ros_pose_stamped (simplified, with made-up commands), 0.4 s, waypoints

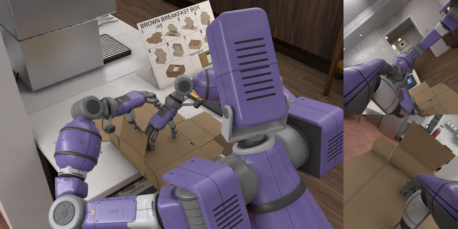R 525 -32 876, 1 2 -100, 3 100 2, 87, tips 15 -5 124, 21 97 126, 4 96 125, -12 99 122. L 480 54 1056, 2 -52 -85, -2 85 -52, 81, tips 14 2 125, 21 -95 125, 4 -94 125, -13 -95 122. Base. Camera -321 569 1783, 63 -48 -60, -62 -79 -2
right_pose: {position: {x: 0.5249, y: -0.0324, z: 0.8762}, orientation: {x: 0.013, y: 1.000, z: 0.009, w: 0.003}}
right_gripper: {position: 0.0867}
right_thumb: {thumb_x: 0.0152, thumb_y: -0.0053, thumb_z: 0.1241}
right_index: {index_x: 0.0211, index_y: 0.0972, index_z: 0.1256}
right_middle: {middle_x: 0.0043, middle_y: 0.0957, middle_z: 0.1248}
right_ring: {ring_x: -0.0124, ring_y: 0.0988, ring_z: 0.1216}
left_pose: {position: {x: 0.4800, y: 0.0543, z: 1.0559}, orientation: {x: -0.013, y: 0.962, z: -0.271, w: 0.004}}
left_gripper: {position: 0.0811}
left_thumb: {thumb_x: 0.0142, thumb_y: 0.0016, thumb_z: 0.1248}
left_index: {index_x: 0.0212, index_y: -0.0946, index_z: 0.1253}
left_middle: {middle_x: 0.0040, middle_y: -0.0943, middle_z: 0.1254}
left_ring: {ring_x: -0.0126, ring_y: -0.0951, ring_z: 0.1220}
base: {forward: 0.0000, left: 0.0000, turn_left: 0.000}

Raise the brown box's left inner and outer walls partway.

right_pose: {position: {x: 0.5242, y: -0.0333, z: 0.8683}, orientation: {x: 0.012, y: 1.000, z: 0.012, w: 0.000}}
right_gripper: {position: 0.0862}
right_thumb: {thumb_x: 0.0152, thumb_y: -0.0029, thumb_z: 0.1248}
right_index: {index_x: 0.0211, index_y: 0.0972, index_z: 0.1255}
right_middle: {middle_x: 0.0042, middle_y: 0.0982, middle_z: 0.1258}
right_ring: {ring_x: -0.0125, ring_y: 0.0986, ring_z: 0.1217}
left_pose: {position: {x: 0.4847, y: 0.0660, z: 1.0704}, orientation: {x: -0.014, y: 0.981, z: -0.191, w: 0.002}}
left_gripper: {position: 0.0905}
left_thumb: {thumb_x: 0.0150, thumb_y: 0.0063, thumb_z: 0.1240}
left_index: {index_x: 0.0211, index_y: -0.0979, index_z: 0.1251}
left_middle: {middle_x: 0.0040, middle_y: -0.0979, middle_z: 0.1253}
left_ring: {ring_x: -0.0126, ring_y: -0.0985, ring_z: 0.1218}
base: {forward: -0.0001, left: 0.0000, turn_left: 0.000}
